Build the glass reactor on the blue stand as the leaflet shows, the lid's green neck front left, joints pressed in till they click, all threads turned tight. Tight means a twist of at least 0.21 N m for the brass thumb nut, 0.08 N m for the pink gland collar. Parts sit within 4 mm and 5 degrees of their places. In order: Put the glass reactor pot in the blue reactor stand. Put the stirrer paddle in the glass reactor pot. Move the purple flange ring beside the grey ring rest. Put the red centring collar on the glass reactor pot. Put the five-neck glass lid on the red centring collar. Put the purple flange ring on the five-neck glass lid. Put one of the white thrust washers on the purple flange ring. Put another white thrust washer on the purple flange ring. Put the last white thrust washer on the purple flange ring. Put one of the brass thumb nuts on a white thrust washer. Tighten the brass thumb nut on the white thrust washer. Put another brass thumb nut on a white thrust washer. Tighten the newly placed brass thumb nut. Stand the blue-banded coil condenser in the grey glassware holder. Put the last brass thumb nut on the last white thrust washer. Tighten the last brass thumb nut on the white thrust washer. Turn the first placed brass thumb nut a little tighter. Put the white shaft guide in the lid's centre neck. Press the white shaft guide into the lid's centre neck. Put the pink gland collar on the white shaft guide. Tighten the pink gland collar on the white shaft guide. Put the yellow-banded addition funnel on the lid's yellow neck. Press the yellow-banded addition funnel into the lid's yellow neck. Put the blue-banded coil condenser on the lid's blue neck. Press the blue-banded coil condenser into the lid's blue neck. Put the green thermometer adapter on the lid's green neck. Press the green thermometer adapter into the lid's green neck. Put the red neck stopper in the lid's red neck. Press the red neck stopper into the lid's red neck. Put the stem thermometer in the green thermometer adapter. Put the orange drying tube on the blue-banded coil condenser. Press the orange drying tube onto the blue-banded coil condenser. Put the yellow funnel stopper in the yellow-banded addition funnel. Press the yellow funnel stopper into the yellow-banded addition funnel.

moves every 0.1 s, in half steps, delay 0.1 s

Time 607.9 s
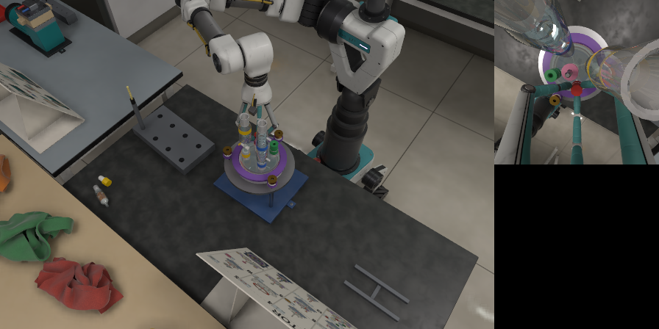C555 R503730435502599490421508561024t500482698i516507699m485510698e459665520

hold
Rt500499500i502501500
Rt500499501i503502501m498501501
Rt500499502i499501501m500499501
R502488501t500501502i497500501m502498501
R503476503t500499500i499500500m501499500
R501456504t500510497i488493496m512493496
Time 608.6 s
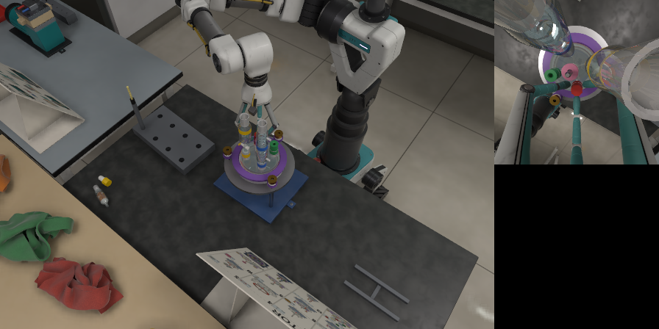C555 R503730435502599490421508561027t500480700i517510700m483510700e459664520

R499442506t500502500i499500500m501499500
R492444508500504500500t500508498i490495497m509494497
R481452513502512500500t500496502i505503502m495503502
R452466524501526498500
R424478535503542497500
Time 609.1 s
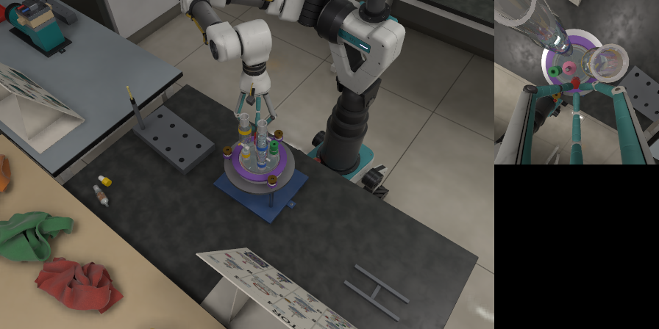C555 R500721437502599490423508564016t500484699i512507698m488507698e459661523

R398488548505556495500t500499500e489508581
R381494554505566495500
R366498560505572495500
R357500564505578497500
R349502566507582496500
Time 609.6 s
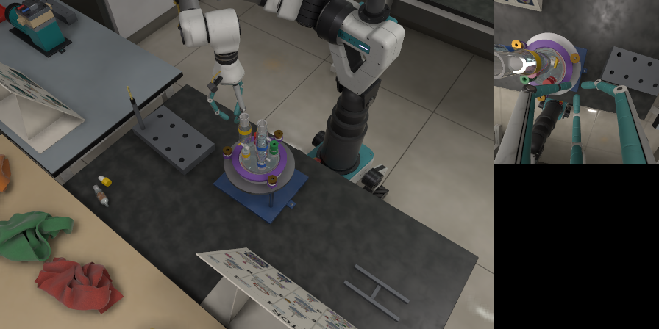C555 R479719447503600492455508589023t500482699i516509699m485509699e457664539

R348504568507584496500e501518570
R346504567507584496500e502512559
R346502569506584499500
R346502567506584499500
R348504568506584501500
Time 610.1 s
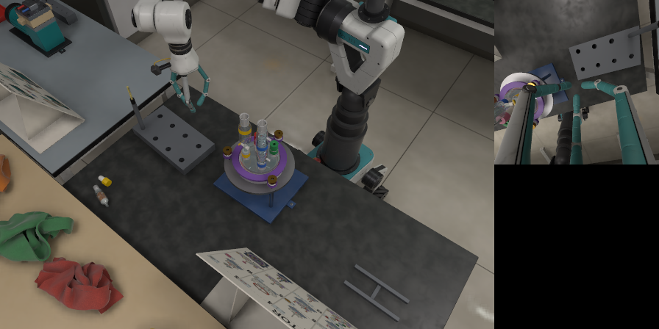C555 R448720460502600495510505599023t500482699i516509699m485509699e458666551

R346506569506584501500
R348508568506584501500
R349510566506582501500e498502492
R357510564506578501500
R376512555505568503500
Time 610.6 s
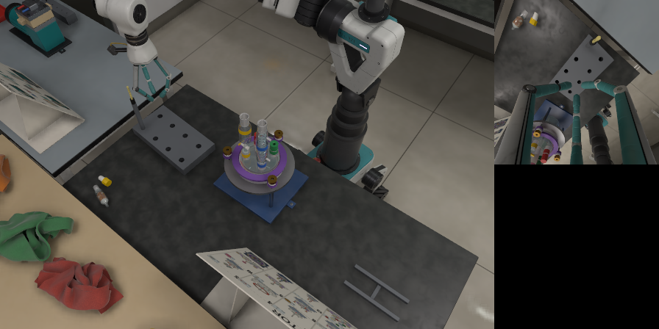C555 R417722473502600498562500578023t500482699i516509699m485509699e458667551

R400512545505556503500
R432518531503540503500
R459522518
R482526509500512502500
R495526503
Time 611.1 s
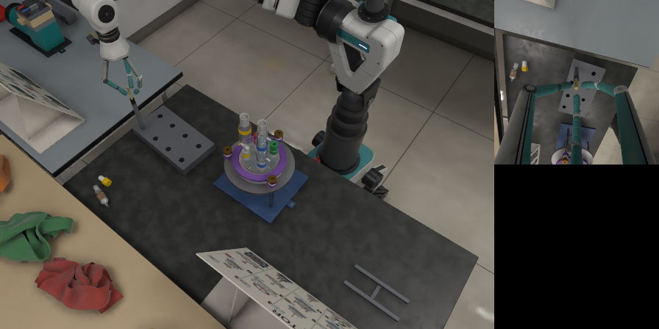C555 R400726481501600499584499555023t500482699i516509699m485509699e457669548

R500520502
R502512500
hold
hold
hold
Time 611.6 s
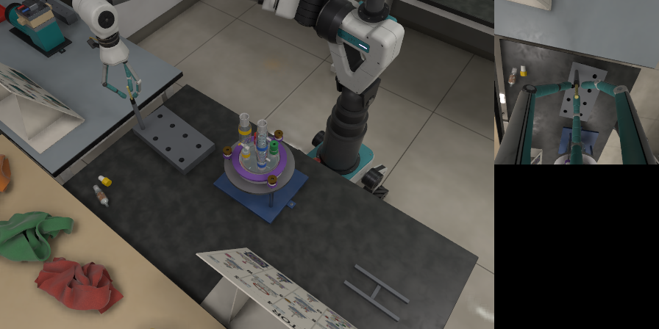C555 R399729481501600499585499553023t500482699i516509699m485509699e457670549

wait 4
R504496501
hold
hold
R504504499
R502512500
R502524500
R502532501
R502532501
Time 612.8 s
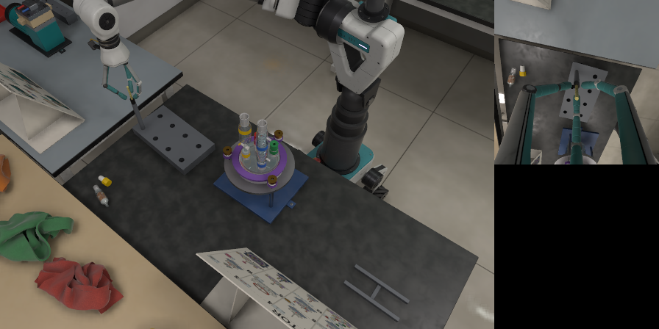C555 R399732481501600500585499553023t500482699i516509699m485509699e456671549

R502526501
hold
R504506499
R504500499
hold
